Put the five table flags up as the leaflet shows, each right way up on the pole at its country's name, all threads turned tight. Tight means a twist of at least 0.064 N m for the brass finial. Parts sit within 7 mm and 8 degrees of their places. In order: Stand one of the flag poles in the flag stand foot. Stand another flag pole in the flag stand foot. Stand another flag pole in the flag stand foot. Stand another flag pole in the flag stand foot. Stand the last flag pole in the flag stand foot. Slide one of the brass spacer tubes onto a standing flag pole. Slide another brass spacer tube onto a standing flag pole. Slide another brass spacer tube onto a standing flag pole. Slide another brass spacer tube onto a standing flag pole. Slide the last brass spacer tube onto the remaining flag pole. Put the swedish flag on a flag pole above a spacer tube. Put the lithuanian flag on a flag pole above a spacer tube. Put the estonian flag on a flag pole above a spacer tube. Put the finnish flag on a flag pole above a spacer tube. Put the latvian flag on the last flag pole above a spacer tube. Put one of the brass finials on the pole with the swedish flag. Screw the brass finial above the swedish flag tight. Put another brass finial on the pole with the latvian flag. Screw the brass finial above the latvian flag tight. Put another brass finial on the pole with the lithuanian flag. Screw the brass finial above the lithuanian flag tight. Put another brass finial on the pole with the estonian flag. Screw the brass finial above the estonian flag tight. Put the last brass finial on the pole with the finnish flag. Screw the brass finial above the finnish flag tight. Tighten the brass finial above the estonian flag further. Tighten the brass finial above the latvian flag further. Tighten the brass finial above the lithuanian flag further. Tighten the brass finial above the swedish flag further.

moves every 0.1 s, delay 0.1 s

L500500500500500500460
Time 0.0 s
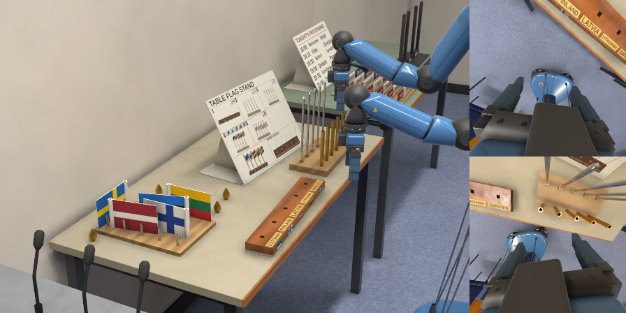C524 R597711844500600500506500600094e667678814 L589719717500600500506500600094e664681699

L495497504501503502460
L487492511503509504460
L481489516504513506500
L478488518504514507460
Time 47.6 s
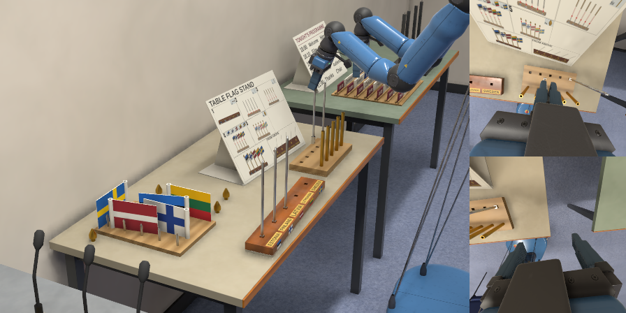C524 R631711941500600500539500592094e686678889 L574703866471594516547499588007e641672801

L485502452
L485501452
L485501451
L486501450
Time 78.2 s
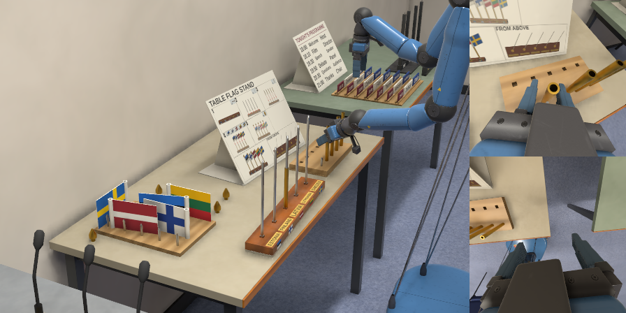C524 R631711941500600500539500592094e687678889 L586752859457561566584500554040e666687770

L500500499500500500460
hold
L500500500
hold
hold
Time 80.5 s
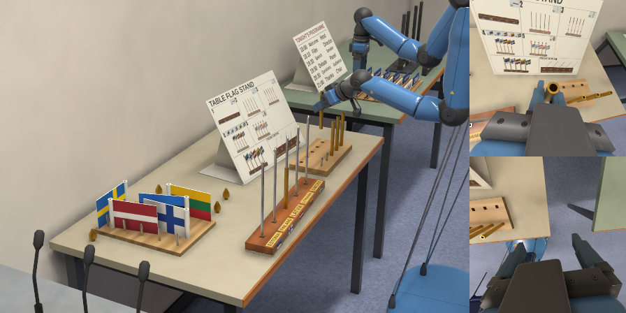C524 R631711941500600500539500592094e686678889 L575711838443562554568499573017e674687762

L481466462500484500500
L481466461500484500500
L481466460500484501500
L482468459499483501500
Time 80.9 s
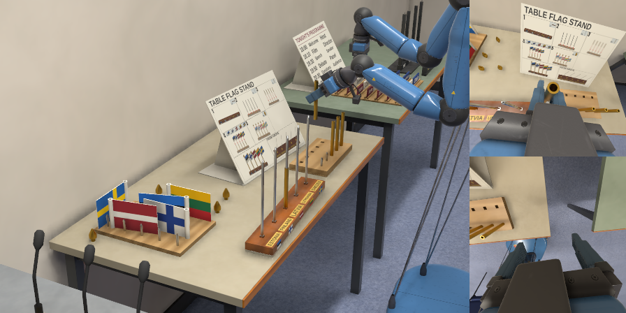C524 R631711941500600500539500592094e686678889 L567696821432562539549499587017e673687762

L483471459499483500500
L485477464500485500500
L488484471500488501500
L493492484
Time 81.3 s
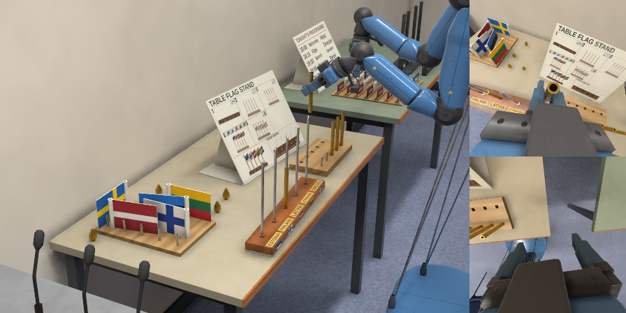C524 R631711941500600500539500592094e687678889 L560685804425562522528499596017e669687764

L498498495499498500500
L500500500
hold
hold
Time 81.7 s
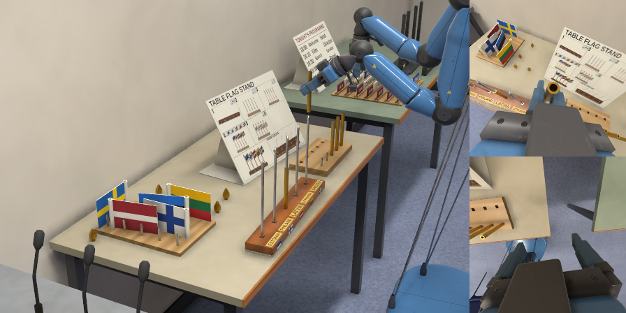C524 R631711941500600500539500592094e687678889 L559683801424562519524500597017e668687764

hold
L500501500
L499503499
L500506499
L500508500
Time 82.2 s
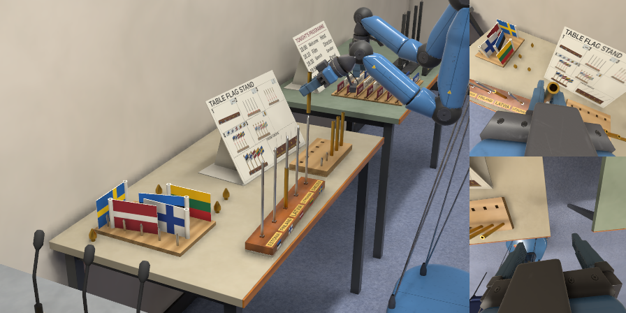C524 R631711941500600500539500592094e686678889 L559684801424562519524500597017e668687764

L500511500
L501513500
L501508500
L500502500
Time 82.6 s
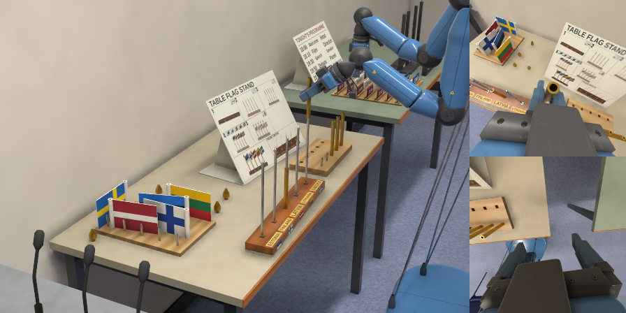C524 R631711941500600500539500592094e686678889 L559689801424562519524500597017e671687763

hold
hold
L500514500
L501529500
L501539500
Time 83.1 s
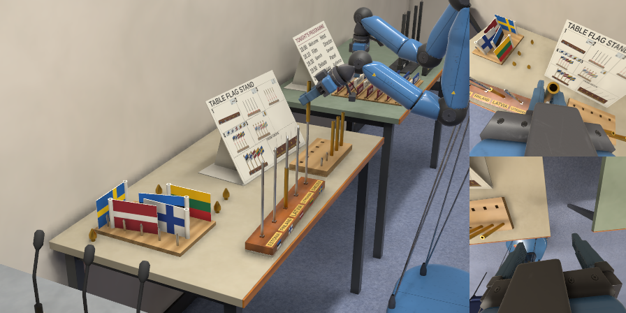C524 R631711941500600500539500592094e686678889 L559694801424562519524500597017e672687763

L501544500
L501546500
L501546500
L500546500
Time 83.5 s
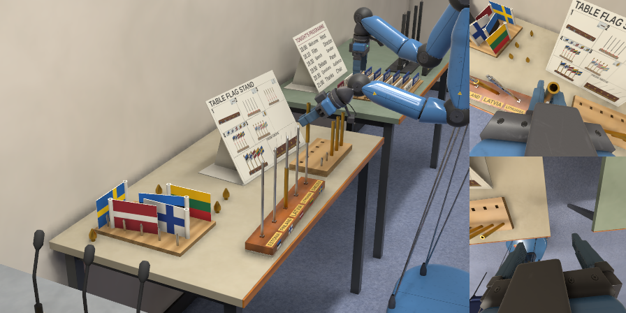C524 R631711941500600500539500592094e686678889 L559713801424562519524500597017e677687761

L501546499
L501547499
L501546500
L501540500499500500500
